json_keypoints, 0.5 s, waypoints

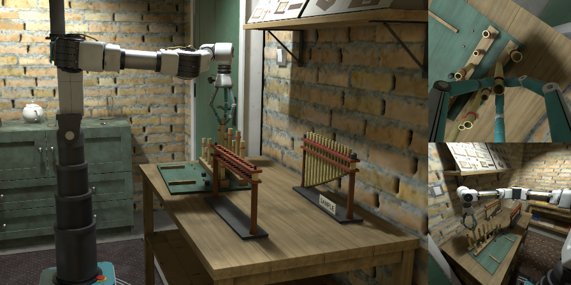R 638 68 1017, 0 0 -100, 100 5 0, 14, tips 0 -15 199, 11 7 199, -11 6 199. Base. Camera 66 -1854 1333, 26 94 -20, 96 -26 1
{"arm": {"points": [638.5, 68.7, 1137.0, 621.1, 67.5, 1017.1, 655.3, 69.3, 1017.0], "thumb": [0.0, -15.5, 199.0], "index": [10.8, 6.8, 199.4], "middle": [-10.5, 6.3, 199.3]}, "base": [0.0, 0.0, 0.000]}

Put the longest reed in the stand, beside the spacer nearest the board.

{"arm": {"points": [590.8, 57.3, 1290.1, 596.7, 55.7, 1169.8, 616.9, 57.7, 1172.5], "thumb": [0.0, -3.0, 195.2], "index": [-3.7, -3.7, 192.5], "middle": [4.1, -3.1, 192.6]}}
